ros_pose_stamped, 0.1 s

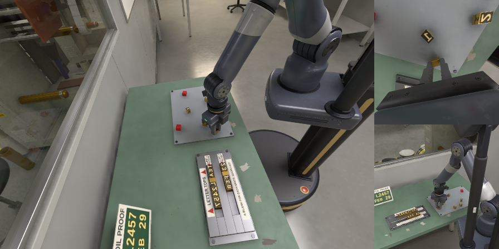R 356 276 23, -1 0 -100, -52 -86 0, 20. Base. Camera 280 733 594, 27 -60 -75, -95 -30 -10
pose: {position: {x: 0.3564, y: 0.2756, z: 0.0234}, orientation: {x: 0.964, y: -0.267, z: -0.004, w: 0.001}}
gripper: {position: 0.0198}
base: {forward: 0.0000, left: 0.0000, turn_left: 0.000}

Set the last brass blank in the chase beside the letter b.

pose: {position: {x: 0.3561, y: 0.2758, z: 0.0317}, orientation: {x: 0.964, y: -0.267, z: -0.004, w: 0.000}}
gripper: {position: 0.0000}
base: {forward: 0.0000, left: -0.0001, turn_left: 0.000}
